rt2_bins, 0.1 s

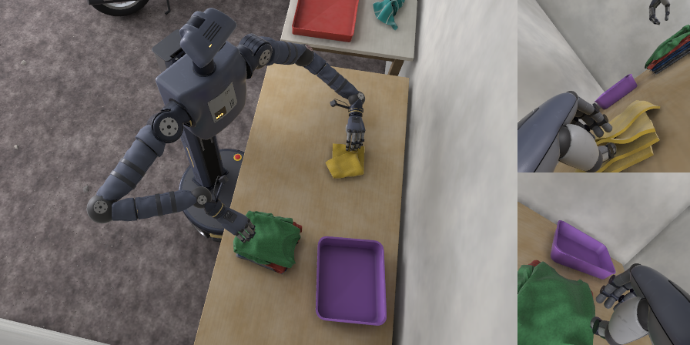R 458 -252 972, 30 7 -95, 93 22 31, 20, tips 15 29 124, 21 65 126, 4 65 125, -13 64 121, -27 66 109. L 489 361 818, 39 -57 -72, -41 59 -69, 15, tips 15 -32 124, 21 -61 125, 4 -63 125, -12 -61 122, -28 -64 110. Base. Camera 837 -553 2382, -32 32 -89, 74 67 -2

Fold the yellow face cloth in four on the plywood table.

0 128 128 128 128 128 128 202 128 128 128 128 128 128 128 128 128 128 128 128 128 128 128 128 127 128 128 128 128 198 128 127 128 128 129 128 128 129 128 128 128 128 128 128 128 128 128 128
